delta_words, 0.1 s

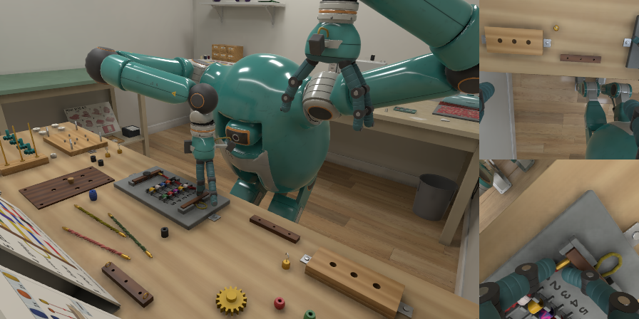R -80 401 682, 0 100 -9, 26 -8 -96, 51, tips 0 -12 142, 12 103 128, -12 10 146. L 154 140 526, 0 100 0, -80 0 60, 126, tips 0 73 146, 12 -70 147, -12 -81 143. Base. Camera 434, 2 42 91, 100 -4 0

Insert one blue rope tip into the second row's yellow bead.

R right 1 down 2 tipaway 0 close 1t500499501i500499501m500500502 L right 0 close 24t500469507i500524505m500479486 B500500500
